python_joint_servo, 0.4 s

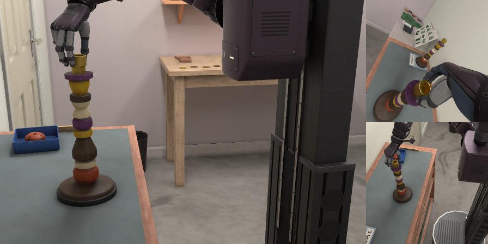R joints 120 29 -112 108 -81 42 -156, 474 31 1190, 0 0 -100, 57 82 0, 39, tips 13 13 104, 20 65 106, 5 65 105, -8 33 55, -18 33 48. Torso joints 770. Base. Camera 477 1033 1359, -22 -93 -30, -97 23 0
arm.servo_j([2.102, 0.509, -1.949, 1.886, -1.407, 0.735, -2.728])
arm.gripper.move(0.039)
arm.move_thumb(0.013, 0.013, 0.104)
arm.move_index(0.020, 0.065, 0.106)
arm.move_middle(0.005, 0.065, 0.105)
arm.move_ring(-0.008, 0.033, 0.055)
arm.move_little(-0.018, 0.033, 0.048)
torso.move(0.770)
base.move(0.000, 0.000, 0.000)

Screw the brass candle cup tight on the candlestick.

arm.servo_j([2.108, 0.502, -1.955, 1.886, -1.414, 0.740, -2.705])
arm.gripper.move(0.029)
arm.move_thumb(0.013, 0.017, 0.105)
arm.move_index(0.020, 0.059, 0.106)
arm.move_middle(0.005, 0.060, 0.105)
arm.move_ring(-0.008, 0.034, 0.055)
arm.move_little(-0.018, 0.033, 0.050)
